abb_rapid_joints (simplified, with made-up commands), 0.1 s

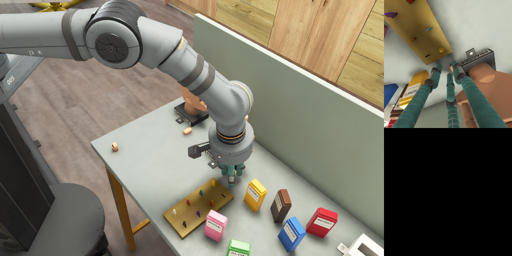R joints 41 -43 76 55 0 49 -81, 709 -50 32, 15 15 -98, -87 49 -6, 31. Torso joints 830. Base. Camera 625 -529 682, -5 70 -71, 99 11 4
MoveAbsJ [41.4,-42.6,75.6,54.6,-0.4,48.8,-81.0], v10, fine, tool0;
g_MoveTo 31.3;
Set_torso [829.8];
Set_base [0.0,0.0,0.0];

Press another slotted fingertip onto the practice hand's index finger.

MoveAbsJ [40.7,-41.7,74.3,55.0,-1.1,50.0,-76.6], v80, fine, tool0;
